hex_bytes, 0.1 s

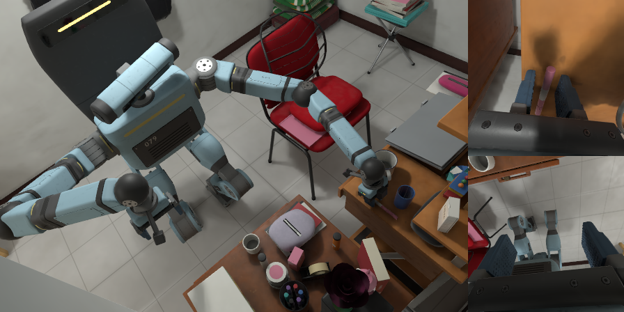R -366 772 369, 0 100 0, -79 0 -61, 94. L 275 1176 570, 10 99 -14, 79 0 61, 31. Camera 1191, -17 80 57, 98 21 0

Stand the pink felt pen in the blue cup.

800800800800800800000800800800800800800ACC
